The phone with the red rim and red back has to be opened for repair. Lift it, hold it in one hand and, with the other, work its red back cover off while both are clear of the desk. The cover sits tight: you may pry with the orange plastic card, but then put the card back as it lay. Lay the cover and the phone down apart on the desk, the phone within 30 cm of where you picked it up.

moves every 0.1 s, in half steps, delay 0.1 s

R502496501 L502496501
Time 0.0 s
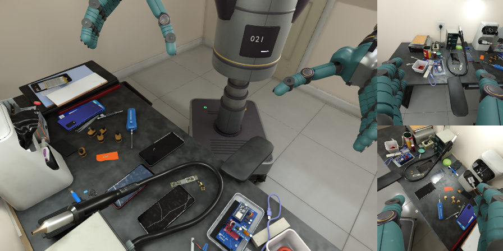C546 R455575408496577436401487490202t500381732i537616735m500616735r463616735e473404502 L586593359432540439432496574202t500620732i537383734m500383734r463383734e668449426

R500500500502500501500t500506500i500494500m500494500r500494500
R499506494506500505500t500511500i500489500m500489500r500489500
R499514486511498509500t500511500i500489500m500489500r500489500
R498520477517498514500t500509499i500489499m500489499r500489499
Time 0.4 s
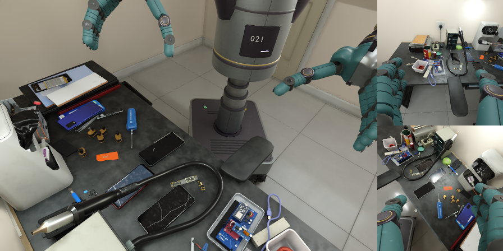C546 R455576407494578438402485490191t500389733i537608735m500608735r463608735e473404501 L586593359432540439432496574202t500620732i537383734m500383734r463383734e668449426

R496526473520498516500t500507499i500489499m500489499r500489499
R499526473520496516500t500506500i500489500m500489500r500489500 L502498504
R496526473519496515500t500506500i500488500m500488500r500488500e521510427 L502498504
R495526475519496515500t500508500i500487500m500487500r500487500e530512419
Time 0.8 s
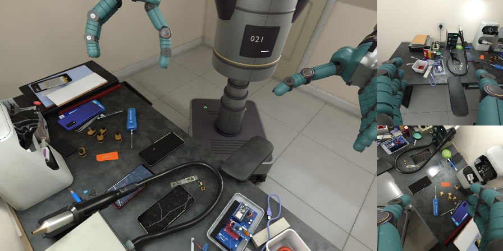C546 R454583402488585449404477485169t500397732i537594734m500594734r463594734e475406491 L586593359432540439432496574202t500620732i537383734m500383734r463383734e668449426

R494530472520496514500t500508500i500488500m500488500r500488500e544514404
R497532469521496515500t500509499i500488500m500488500r500488500e560518391
R496536463520494516500t500509499i500494500m500494500r500494500
R494542457522492518500t500510500i500495500m500495500r500495500
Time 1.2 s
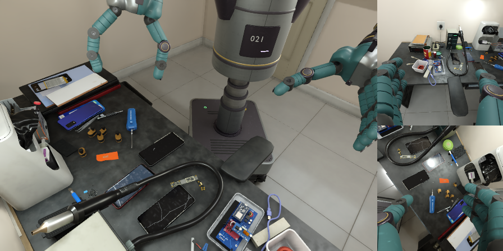C546 R453590396482590461406472478144t500407732i537580734m500580734r463580734e482408475 L586593359432540439432496573202t500620732i537383734m500383734r463383734e668449426

R492548450523490516500t500510500i500496500m500496500r500496500
R491554441524486515500t500511500
R492562437524482512500t500503500i500497500m500497500r500497500
R493566432521478506500t500513500i500492500m500492500r500492500
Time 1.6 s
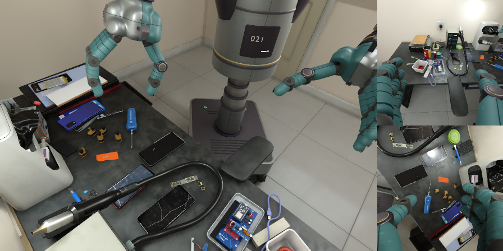C546 R451601386477594474412469465129t500418732i537575734m500575734r463575734e498417450 L586593359432540439432496573202t500620732i537383734m500383734r463383734e668449426

R493564432516474500500t500503500i500499500m500499500r500499500e503580417
R492558437510474490500t500506500i500498500m500498500r500498500e452570448
R492552440503474484500t500499500i500504500m500504500r500504500e412564475
R492546447498474477500e387558496
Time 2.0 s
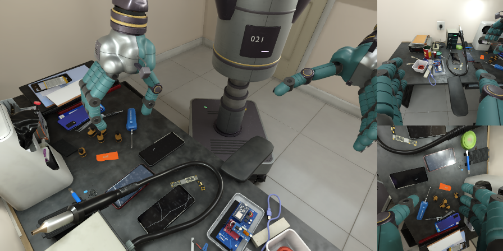C546 R450614372484597483419477447120t500423732i537572734m500572734r463572734e501432433 L586593359432540439432496573202t500620732i537383734m500383734r463383734e668449426

R493542451495476475500
R495540449494476472500
R497544446494476472500
R495554442498478477500
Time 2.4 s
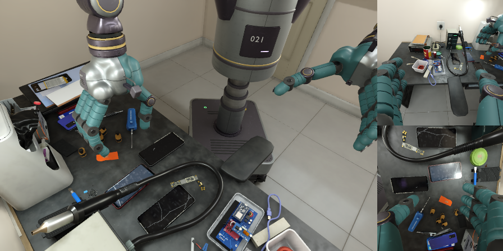C546 R451624361504598483427491433123t500423732i537575734m500575734r463575734e482444431 L586593359432540439432496573202t500620732i537383734m500383734r463383734e668449426

R498564439503482487500
R503568443510488500500
R502566453514494514500
R506554464514498521500 L504496501
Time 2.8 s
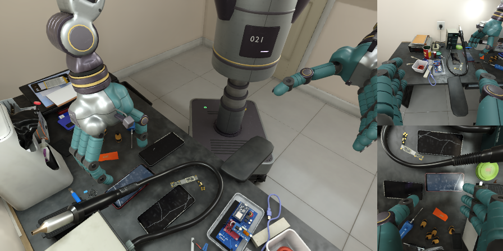C546 R451637349513599491435501424124t500423732i537575734m500575734r463575734e475464422 L585593359432541439432496573202t500620732i537383734m500383734r463383734e668449426

R506540474511500522500
R503524484506502518500
R499514492503502513500 L501496506
R498504496501500508500
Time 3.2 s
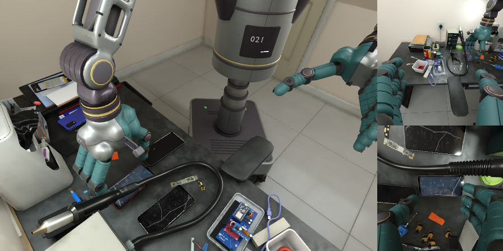C546 R451646344502600499435501424124t500423732i537575734m500575734r463575734e488477412 L586593359432540439432496574202t500620732i537383734m500383734r463383734e668449426

L500498503
L500498500
hold
R500496503 L500496503
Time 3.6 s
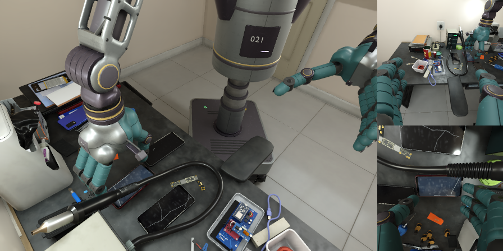C546 R451646344499600500435499424124t500423732i537575734m500575734r463575734e492478410 L586593359432540439432496574202t500620732i537383734m500383734r463383734e668449426

hold
hold
R502492504 L502496501
hold
hold
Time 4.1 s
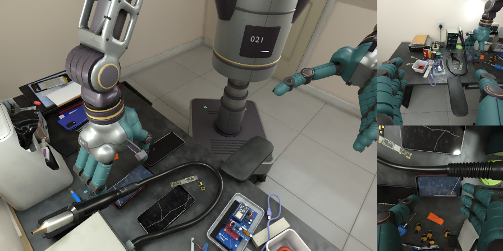C546 R451646344499600500435499424124t500423732i537575734m500575734r463575734e492478410 L586593359432540439432496574202t500620732i537383734m500383734r463383734e668449426

R502496504
hold
R500496503
R501498498
R504502495
R508510491
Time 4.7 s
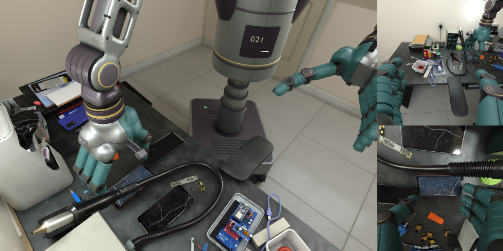C546 R451646344499600500435499424124t500423732i537575734m500575734r463575734e491477410 L586593359432540439432496574202t500620732i537383734m500383734r463383734e668449426

R510518488
R510522488
R508520493
R501512498
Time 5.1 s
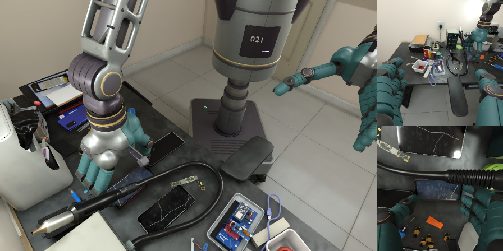C546 R453650341500600500435500424124t500423732i537575734m500575734r463575734e492482409 L586593359432540439432496574202t500620732i537383734m500383734r463383734e668449426

R500502503497502500500
hold
hold
hold
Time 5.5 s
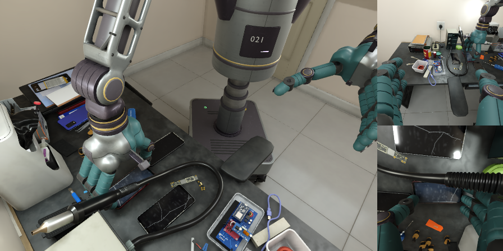C546 R453652341499600499434499425124t500423732i537575734m500575734r463575734e492483409 L586593359432540439432496574202t500620732i537383734m500383734r463383734e668449426

hold
hold
R502496501
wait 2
R502496501
R502498501
R502502501500498500500
R503504503
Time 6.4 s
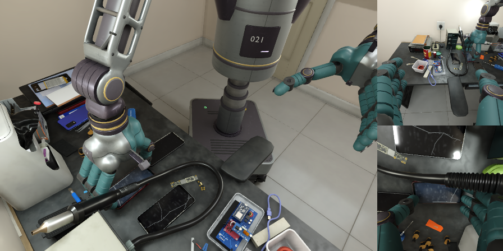C546 R453652341499600499434499425124t500423732i537575734m500575734r463575734e492484409 L586593359432540439432496574202t500620732i537383734m500383734r463383734e668449426

R502504504
R500502503
R500502503
R502496501
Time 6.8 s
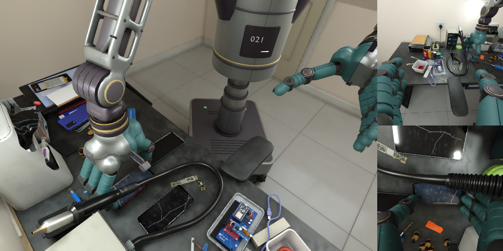C546 R453653341500600499435499424124t500423732i537575734m500575734r463575734e492485408 L586593359432540439432496574202t500620732i537383734m500383734r463383734e668449426

hold
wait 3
R500496503
Rt500503500i500496500m500496500r500496500
R500498503t500509500i500491500m500491500r500491500
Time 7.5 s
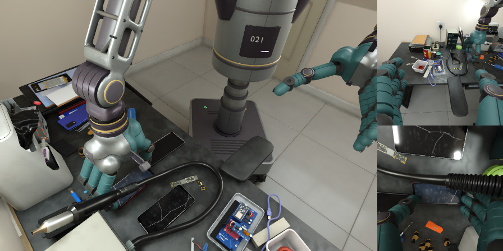C546 R453653341500600499435499424124t500423732i537575734m500575734r463575734e492485408 L586593359432540439432496574202t500620732i537383734m500383734r463383734e668449426

R500500503500502500500t500512500i500488500m500488500r500488500
Rt500508500i500496500m500496500r500497500
Rt500521499i500490500m500490500r500493500
Rt500535496i500484499m500484499r500488499
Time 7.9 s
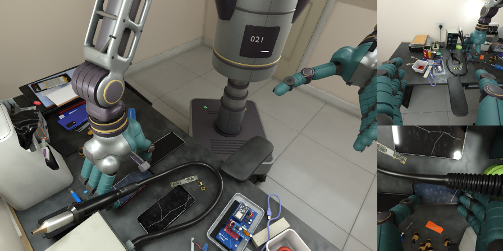C546 R453653341500600499435499424116t500425732i537570734m500570734r463566734e492485408 L586593359432540439432496574202t500620732i537383734m500383734r463383734e668449426

Rt500537495i500482499m500482499r500486499
R500500503
Rr500496500
Rr500499500
